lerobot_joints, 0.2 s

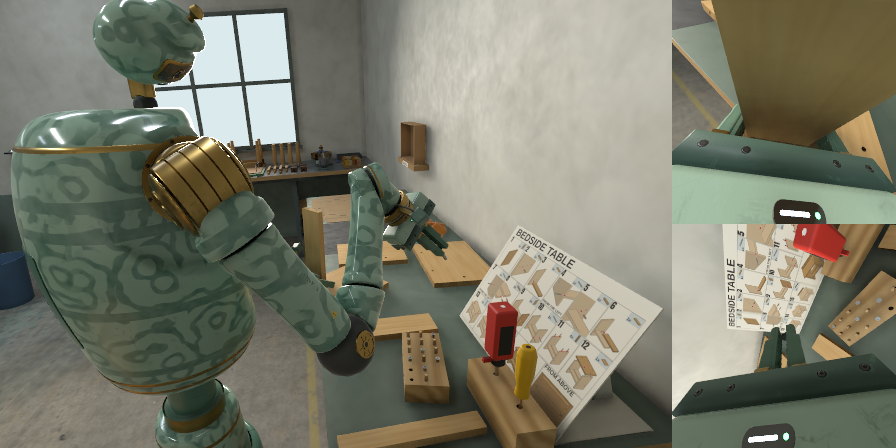R joints 27 17 -21 126 47 -139 -19, 489 -247 1128, 65 -26 -71, -75 -11 -65, 8. L joints 60 34 -122 91 6 -82 -28, 489 233 867, 86 12 -50, 13 -99 -2, 76. Torso joints 462. Base. Camera -91 -726 1443, 53 78 -32, 81 -58 -7
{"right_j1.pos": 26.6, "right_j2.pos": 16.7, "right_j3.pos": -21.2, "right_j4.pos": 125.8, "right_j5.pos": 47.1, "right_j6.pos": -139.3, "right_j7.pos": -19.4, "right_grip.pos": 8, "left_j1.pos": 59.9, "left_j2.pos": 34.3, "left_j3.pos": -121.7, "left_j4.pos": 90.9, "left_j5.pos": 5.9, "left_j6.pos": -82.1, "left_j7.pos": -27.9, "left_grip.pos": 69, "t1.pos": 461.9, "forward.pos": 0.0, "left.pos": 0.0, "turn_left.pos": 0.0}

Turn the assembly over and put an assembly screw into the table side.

{"right_j1.pos": 26.5, "right_j2.pos": 16.6, "right_j3.pos": -21.1, "right_j4.pos": 126.0, "right_j5.pos": 47.2, "right_j6.pos": -139.6, "right_j7.pos": -19.4, "right_grip.pos": 0, "left_j1.pos": 64.3, "left_j2.pos": 38.8, "left_j3.pos": -120.5, "left_j4.pos": 100.6, "left_j5.pos": 9.1, "left_j6.pos": -85.6, "left_j7.pos": -30.2, "left_grip.pos": 59, "t1.pos": 461.5, "forward.pos": 0.1, "left.pos": -0.1, "turn_left.pos": 0.0}
